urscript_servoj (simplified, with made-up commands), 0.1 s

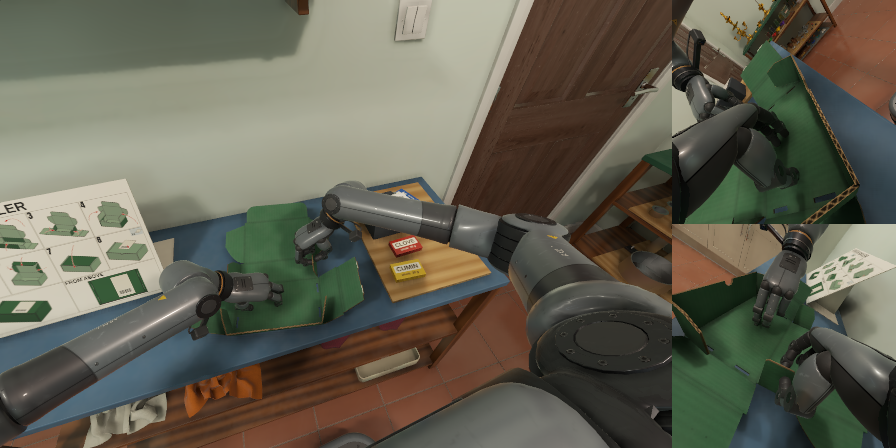R joints 41 50 -54 90 91 -56 -44, 556 -132 827, -6 1 -100, 21 98 -1, 0, tips 17 34 108, 24 50 110, 6 45 64, -13 42 57. L joints 42 47 -69 104 72 -39 -40, 499 22 800, 19 -4 -98, 5 100 -3, 47, tips 16 -17 123, 27 -83 124, 6 -77 124, -13 -41 63. Torso joints 692. Base. Camera 122 -30 1447, 64 -25 -73, -37 -93 0
right: servoj([0.7202, 0.8680, -0.9350, 1.5768, 1.5908, -0.9774, -0.7761])
right: rq_move(255)
right: set_thumb([0.017, 0.034, 0.108])
right: set_index([0.024, 0.050, 0.110])
right: set_middle([0.006, 0.045, 0.064])
right: set_ring([-0.013, 0.042, 0.057])
left: servoj([0.7383, 0.8202, -1.2085, 1.8126, 1.2514, -0.6834, -0.6960])
left: rq_move(131)
left: set_thumb([0.016, -0.017, 0.123])
left: set_index([0.027, -0.083, 0.124])
left: set_middle([0.006, -0.077, 0.124])
left: set_ring([-0.013, -0.041, 0.063])
set_torso([0.692])
set_base([0.000, 0.000, 0.0000])

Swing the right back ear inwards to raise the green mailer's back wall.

right: servoj([0.7079, 0.8830, -0.9401, 1.6206, 1.5573, -0.9473, -0.7526])
right: set_thumb([0.019, 0.046, 0.102])
right: set_index([0.023, 0.040, 0.102])
right: set_middle([0.006, 0.045, 0.063])
right: set_ring([-0.013, 0.041, 0.057])
left: servoj([0.7300, 0.8095, -1.2192, 1.7860, 1.2530, -0.6748, -0.7127])
left: rq_move(140)
left: set_thumb([0.017, -0.019, 0.123])
left: set_index([0.027, -0.082, 0.125])
left: set_ring([-0.013, -0.041, 0.062])
set_base([0.000, 0.000, -0.0001])
